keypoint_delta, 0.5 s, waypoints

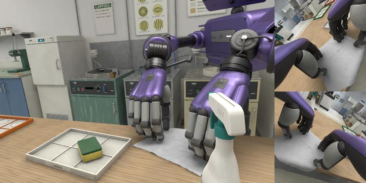R 71 345 691, 11 99 -10, -46 -4 -89, 62, tips 26 39 217, 37 127 219, 7 127 219, -22 128 213, -48 132 191. L 205 347 562, 0 100 0, 77 0 64, 63, tips 25 -38 217, 36 -127 219, 7 -127 219, -22 -128 212, -49 -132 191. Camera 373, -2 26 97, 100 7 0

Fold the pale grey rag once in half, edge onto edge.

R504509503493501489502500506t500505500i500493500m500492500r500492500l500492500 L504507503492500493507500505t501496500i500504500m500507500r500507500l501508500
